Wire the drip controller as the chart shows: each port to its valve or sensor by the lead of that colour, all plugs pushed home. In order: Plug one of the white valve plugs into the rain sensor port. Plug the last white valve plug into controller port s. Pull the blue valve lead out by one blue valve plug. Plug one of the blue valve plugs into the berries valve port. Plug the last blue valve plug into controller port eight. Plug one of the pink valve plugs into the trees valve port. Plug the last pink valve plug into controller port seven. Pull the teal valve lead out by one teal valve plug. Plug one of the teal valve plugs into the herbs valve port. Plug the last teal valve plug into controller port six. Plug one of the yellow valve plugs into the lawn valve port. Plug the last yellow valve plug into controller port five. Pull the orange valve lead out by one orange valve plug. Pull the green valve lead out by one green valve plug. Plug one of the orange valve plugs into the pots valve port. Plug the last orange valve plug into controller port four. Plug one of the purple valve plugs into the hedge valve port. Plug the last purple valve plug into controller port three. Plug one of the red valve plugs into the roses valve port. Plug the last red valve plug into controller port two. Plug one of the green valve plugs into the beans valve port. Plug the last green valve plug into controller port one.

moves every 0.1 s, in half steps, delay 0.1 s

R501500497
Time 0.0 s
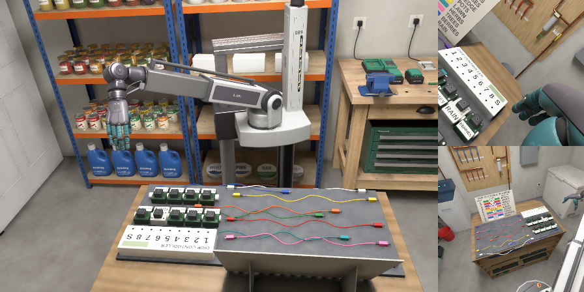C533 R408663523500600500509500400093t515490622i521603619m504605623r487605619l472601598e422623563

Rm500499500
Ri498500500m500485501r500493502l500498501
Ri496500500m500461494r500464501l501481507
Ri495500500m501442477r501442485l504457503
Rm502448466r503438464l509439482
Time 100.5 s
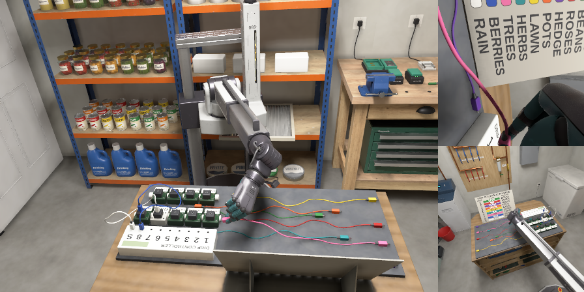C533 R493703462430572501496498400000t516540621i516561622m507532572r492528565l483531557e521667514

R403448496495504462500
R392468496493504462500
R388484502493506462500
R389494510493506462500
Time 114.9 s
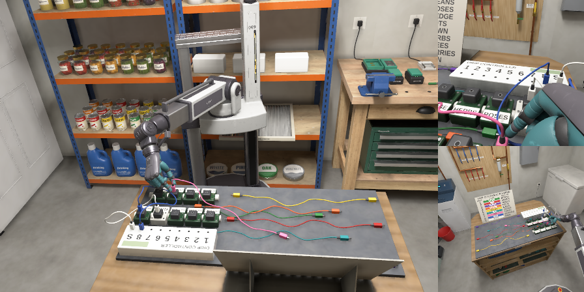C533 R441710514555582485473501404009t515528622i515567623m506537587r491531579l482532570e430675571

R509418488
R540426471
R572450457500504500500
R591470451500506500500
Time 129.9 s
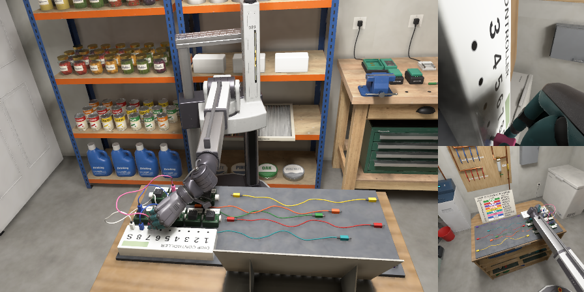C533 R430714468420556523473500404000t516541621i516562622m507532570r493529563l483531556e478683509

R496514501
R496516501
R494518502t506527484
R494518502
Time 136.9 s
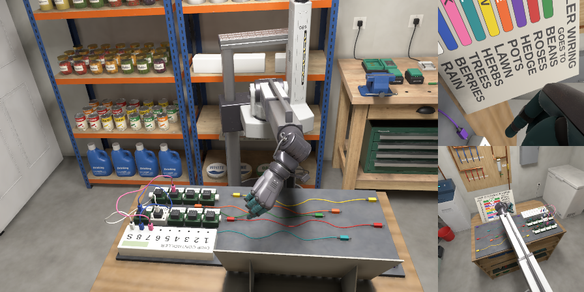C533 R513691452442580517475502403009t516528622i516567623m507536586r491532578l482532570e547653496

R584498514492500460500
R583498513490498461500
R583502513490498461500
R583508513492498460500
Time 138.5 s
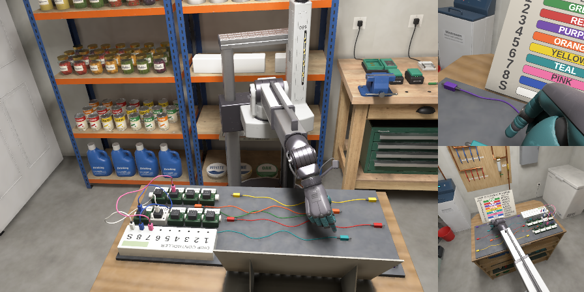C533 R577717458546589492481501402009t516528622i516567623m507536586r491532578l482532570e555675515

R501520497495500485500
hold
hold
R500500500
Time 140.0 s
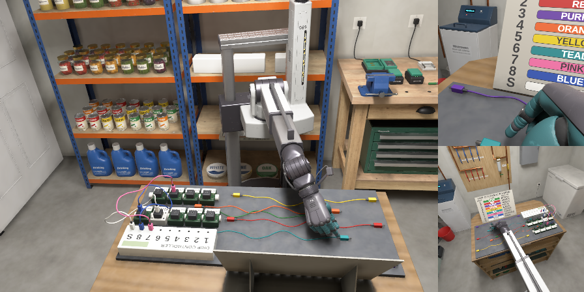C533 R579722458556582490482500402009t516528622i516567623m507536586r491532578l482532570e552683516

R516512492500498500500
R512514493
R509516495500498500500
R506514498
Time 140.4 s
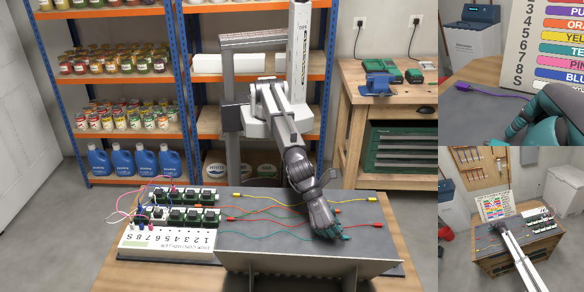C533 R582724456556582491483501401009t516528622i516567623m507536586r491532578l482532570e554685514

R504510499500498500500
hold
R499502498
hold
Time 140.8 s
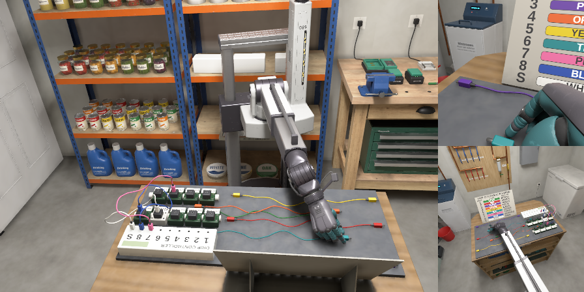C533 R583727456556582492484501401009t516528622i516567623m507536586r491532578l482532570e555687513

Rt499501500
hold
Rt499505500i500497500
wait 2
Rt499505500i500496500
Rt499505500i500495499
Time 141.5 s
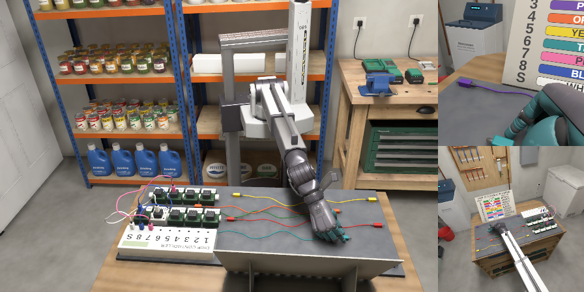C533 R583726456557582492485501401005t516531622i516564623m507536586r491532578l482532570e555687513

Rt499505499i501495499
Rt499506499i501496499
Ri500499500
Rt500507497i500501500
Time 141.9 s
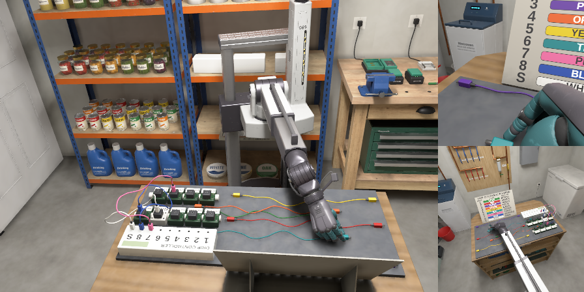C533 R583726456557582492485501401000t516533622i516560622m507536586r491532578l482532570e555687513

Rt501521491i502486496m500499497r500499496l501500497
Rt503531483i505472488m500498496l502499496
Rt502522489i504475490m500498496r500499496
Rt501512495i502484495m500498496r500499496l502500496
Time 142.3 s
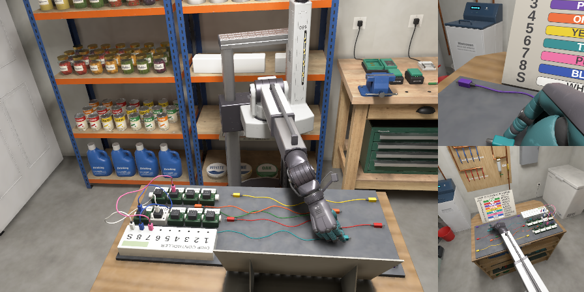C533 R583727456556582492484501401000t516539621i516561622m507535584r492531576l482532568e555687513

Rt501510496i501487496m500498496r500499496l501499496
Rm500499496r500499496
Rm500499496r500499496l501499496
R498496501t502512496m500499496r500499496l501500496
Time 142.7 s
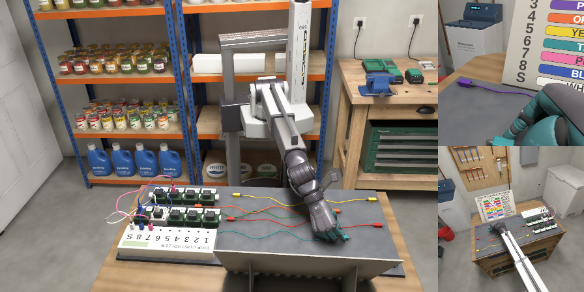C533 R583727456556582492484501401000t515537621i516560622m507533580r492530572l483531563e555687513

R502482499m500499496r500499496
R506462498m500499496r500499496l500500498
R516434496t502513495m500499496r500500496l500500498
R526414495
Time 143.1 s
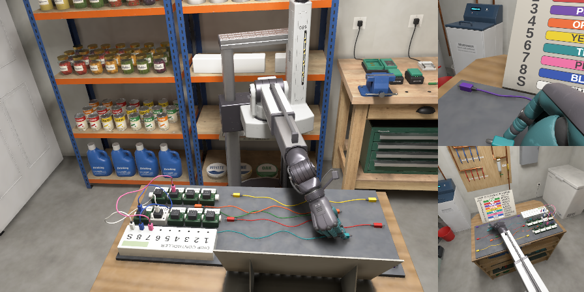C533 R584723456556582492485501401000t516537621i516560622m507532575r492529568l484530559e556684513

R548412491500498500500m500500497r500500496l500501499
R567430486t502516493i503483495
R586462484500498500500t503520491i504480493m500501498
R593496481t503523489i504476491
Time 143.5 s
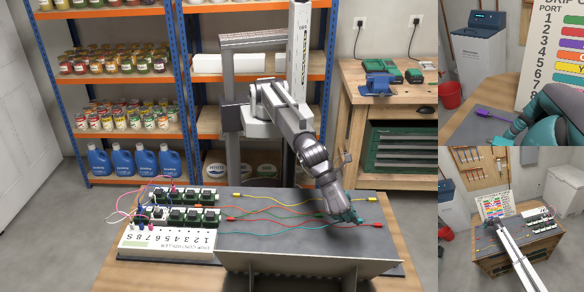C533 R594706454556582492485501401000t516537621i516560622m507532571r492529565l483531556e564669511

R583536483499498498500t503521490i502478491
R562566488499498498500t502513495i498487496m500500499r500500498l501500500
R534582494t504514494i498486495
R514582497t506518492i497482493
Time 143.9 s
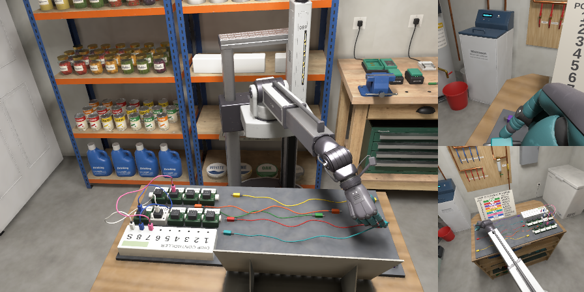C533 R611712451556582493486501401000t514538621i522559622m507532570r492529564l483531556e578674507

R502566499t506514494i501485495
R498544501t504512495i502488496
R498522501t502512495
Rt500512495l500500501
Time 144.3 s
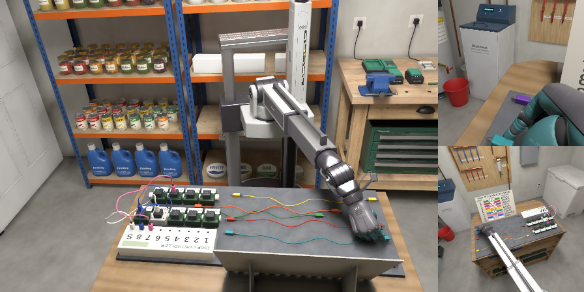C533 R613726451557582493487501401000t518537621i516560622m507532570r492528564l483531556e580686507

hold
hold
hold
hold
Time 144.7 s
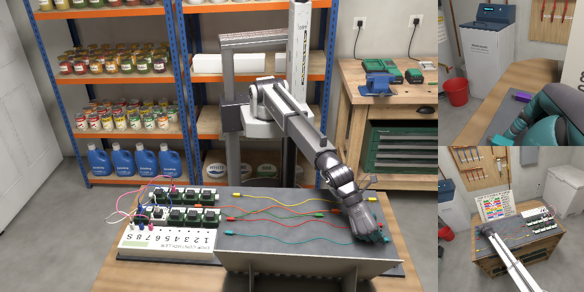C533 R613726451557582493487500401000t518537621i516560622m507532570r492528563l483531556e580687507

R496498499
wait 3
Rt500506498i501493498r500500499
Rt500501500i500501500r500500499
Rt500499500r499500500
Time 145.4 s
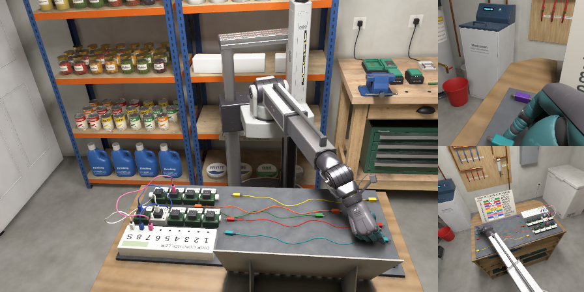C533 R612726451557582493487501401000t518537621i516560622m507532570r492528563l483531556e580687507

Rr499500500
Rr500500499
Rr501500500
hold
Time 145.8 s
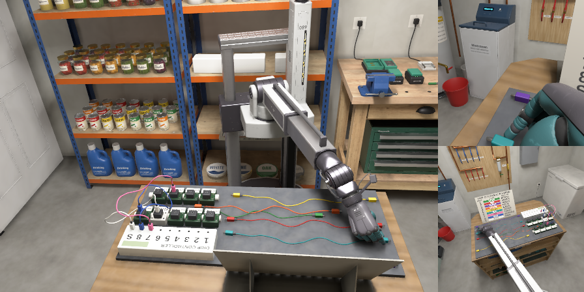C533 R612726451557582493487501401000t517535622i516562622m507532570r492528564l483531556e580687507

hold
hold
Rr499500499
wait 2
Rt500499499i500501500
hold
Ri500501500
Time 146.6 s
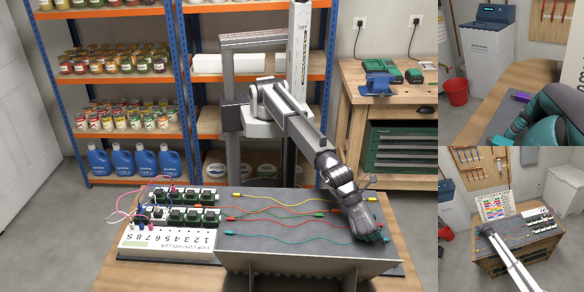C533 R612726451557582493487501401000t517535621i516562622m507532570r492528564l483531556e580687507

hold
Rt500497501i500503501m500500504r500500503l500500504
Rt499494501i499505501m500501507r500499505l500500505
Rt498494501m500502512r499501509l500500510
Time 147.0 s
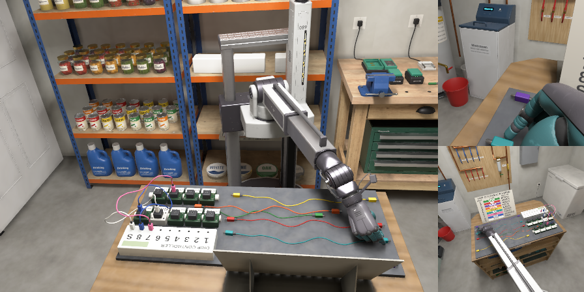C533 R612726451557582493487500401000t517534621i516563622m507532570r492528564l483531557e580687507

Rt498494501i499504501r499501506l500500505
Rm500501505r499501504l500500506
Ri500501500m499501503r500501503l500500504
Rm499501503r500501503l500500504
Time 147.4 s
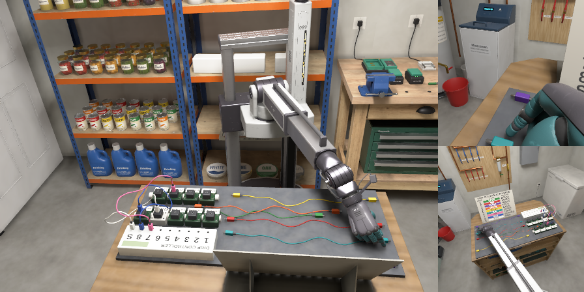C533 R612726451557582493487501401009t516528622i515568623m507534581r492529573l482531564e580687507

Rr500501502l500501502
Rm500501503r500501502l500501502
Rm500501503r500501502
R499490498499500504500t500503500i500499500l500501503
R499472498502500512500t500504499i500498500l500501502
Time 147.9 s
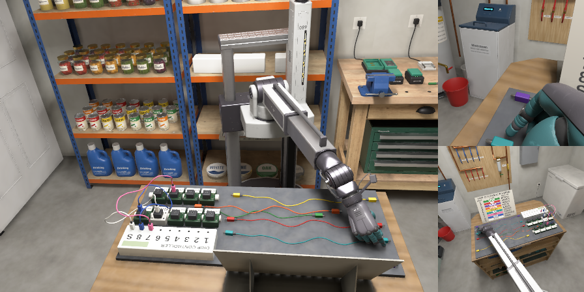C533 R612726451557582493487501401011t515526622i515568623m506536586r492531577l482531569e580687507

R492450501503500520500t501519494i502483496m500499498r500500497l501500499
R474426505506502528500t500501500i500499500m500501500r500501500l500501501
R450420508506502534500t500503499i500497499r500500499l501500500
R423438511507502536500t501512495i502487496m500499498r500499497l501500499
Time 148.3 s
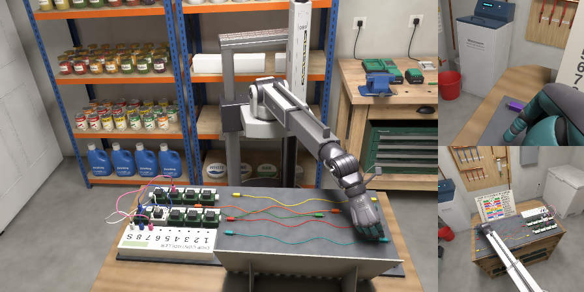C533 R610717451545589494486501401000t516538619i516558621m506535586r492531577l482532569e582675507

R404460511508500535500t499495502i499504501m500500501r499500500l500500501
R396476512508500535500t500503499i500499500m500499499r500500499l500501500
R394484513507500536500t499489503i498511502m500501502r500500502l500501502
R393492515507502536500t500493502r500500501
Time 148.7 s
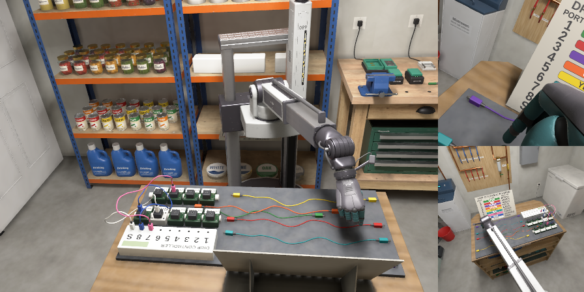C533 R591707454521598498485501401000t515536620i516560622m506536586r491531577l482532570e576662507

R393496515507502536500t500493502
R393498515507502536500
R392500513507500536500
R390502514508500535500
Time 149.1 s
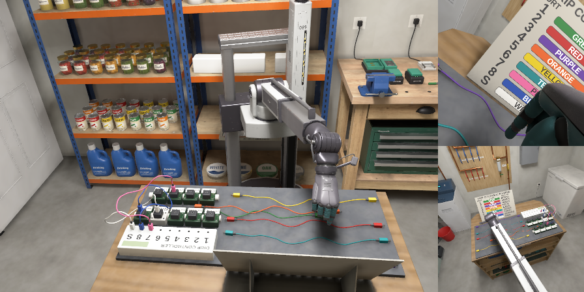C533 R568706457496600502483501401006t515530622i515565622m506537587r491531578l482532570e568659509

R392504513508502535500
R393504515507502538500
R395506515507502538500
R393508515507502536500
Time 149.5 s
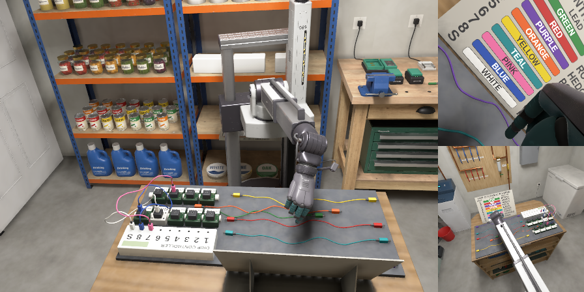C533 R545706460472596507482502402006t515530622i515565622m506537587r491531578l482532570e559660509

R392510513507500536500
R390514514507500538500
R393522515507502538500
R395530516507502536500
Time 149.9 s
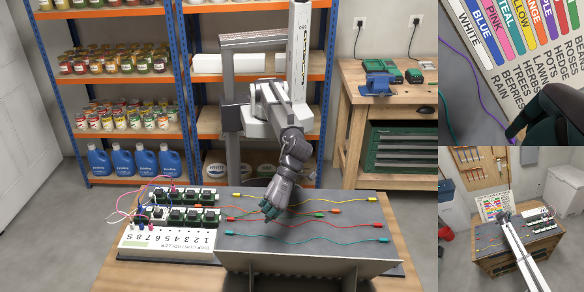C533 R525706463451587510481501402006t515530622i515565622m506537587r491531578l482532570e549665510

R405540515507500536500
R421556511507500536500
R441560508506500534500
R465552504506500528500
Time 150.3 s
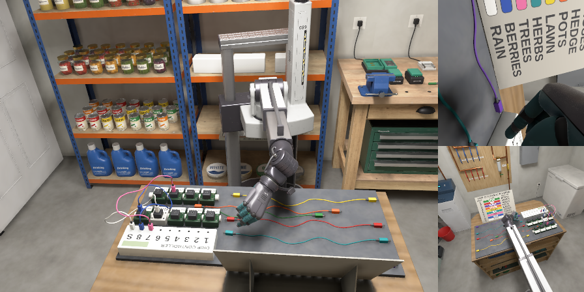C533 R502714466429569515480501402006t515530622i515565622m506537587r491531578l482532570e541678511

R484536502503500520500
R494518502
R498504501501500504500
hold
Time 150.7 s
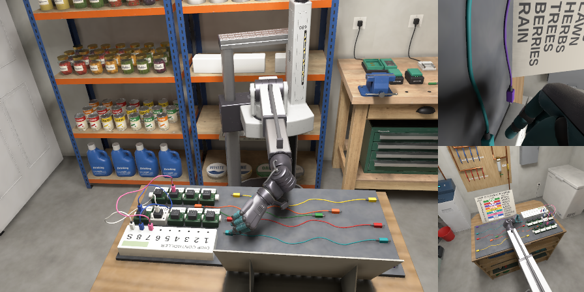C533 R496721467420557516480500402006t515530622i515565622m506537587r491531578l482532570e541689511

hold
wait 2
R500502500
hold
R500502500
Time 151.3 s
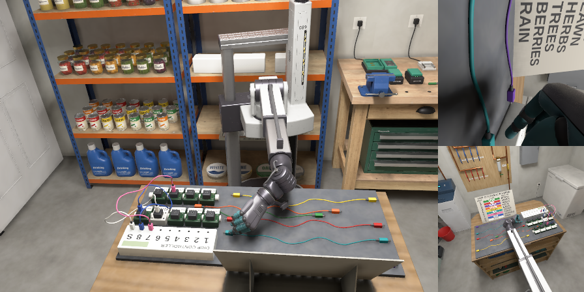C533 R496721467419557517480500402006t515530622i515565622m506537587r491531578l482532570e541689511

hold
hold
R496512499500502500500
R491522499
R491524499499504498500
